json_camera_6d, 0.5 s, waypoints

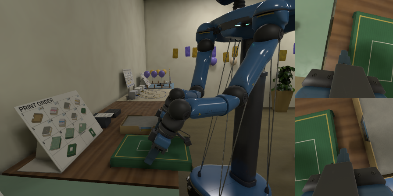R 46 176 874, -46 85 25, 15 -20 97, 0. L 6 230 605, -46 85 25, 15 -20 97, 0. Base. Camera 395, -4 -98 -19
{"right": {"position": [0.046, 0.176, 0.874], "rotation": [-0.875, -0.482, 0.033, 0.149, -0.204, 0.968], "gripper": 0.000}, "left": {"position": [0.006, 0.230, 0.605], "rotation": [-0.876, -0.482, 0.036, 0.150, -0.200, 0.968], "gripper": 0.000}, "base": [0.000, 0.000, 0.000]}

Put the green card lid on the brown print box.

{"right": {"position": [0.043, 0.199, 0.864], "rotation": [-0.874, -0.484, 0.032, 0.145, -0.198, 0.969], "gripper": 0.000}, "left": {"position": [0.008, 0.246, 0.623], "rotation": [-0.876, -0.482, 0.028, 0.140, -0.198, 0.970], "gripper": 0.000}, "base": [0.000, 0.000, 0.000]}
